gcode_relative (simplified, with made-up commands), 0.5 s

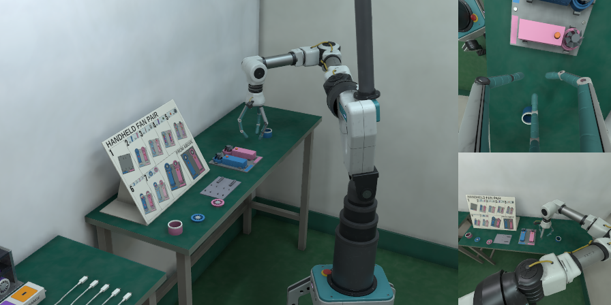R 364 -445 61, 0 0 -100, 63 -77 0, 55, tips 0 -34 200, 30 17 199, -29 17 199. Base. Camera 551 1823 1097, -3 -90 -44, -100 3 0

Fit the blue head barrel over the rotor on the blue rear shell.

G91 G1 X-41.6 Y-78.0 Z-2.3 A0.1 B0.0 C-18.0 S55.5
